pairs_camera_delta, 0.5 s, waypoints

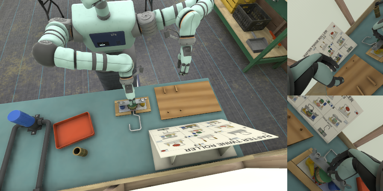R -61 26 717, -2 46 89, 15 88 -46, 13, tips 13 25 104, 20 50 105, 5 51 105. L 171 -121 641, -2 47 88, -16 -87 46, 26, tips 12 -20 105, 20 -59 105, 5 -58 105. Base. Camera 1545, 2 -47 -88

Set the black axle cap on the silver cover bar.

R: position x=+0 y=+0 z=+0 rotation rx=+0.0 ry=-0.2 rz=-0.5 grip=+16 thumb thumb_x=+0 thumb_y=-9 thumb_z=+0 index index_x=+0 index_y=+10 index_z=+0 middle middle_x=+0 middle_y=+10 middle_z=+0 | L: position x=+0 y=+0 z=+0 grip=-1 thumb thumb_x=+0 thumb_y=+0 thumb_z=+1 index index_x=+1 index_y=-1 index_z=+0 middle middle_x=+0 middle_y=+0 middle_z=+1 | base forward=+0 left=+0 turn_left=+0.0
